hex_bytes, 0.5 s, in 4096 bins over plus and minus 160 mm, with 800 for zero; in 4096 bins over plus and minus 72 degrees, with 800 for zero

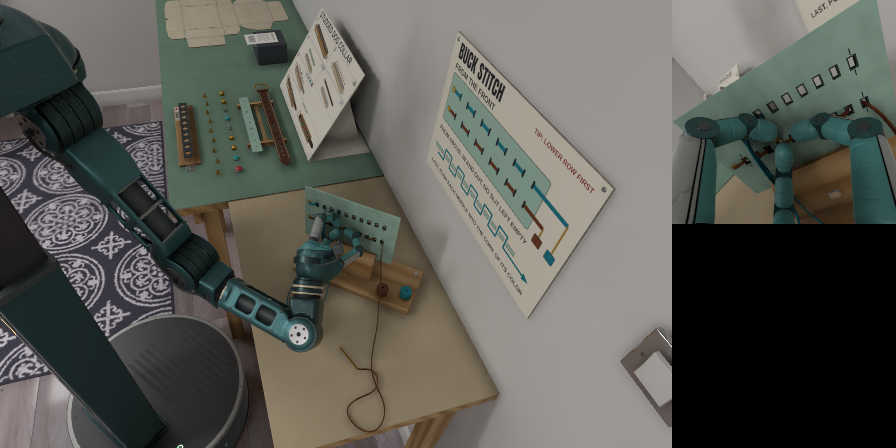R 46 730 660, 45 1 89, 44 87 -23, 16, tips 0 -17 136, 15 8 136, -14 8 136. Base. Camera 889, 3 74 67, 100 -4 0

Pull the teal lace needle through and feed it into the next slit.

76279789D800800800E39800800800800800800800800800800800800
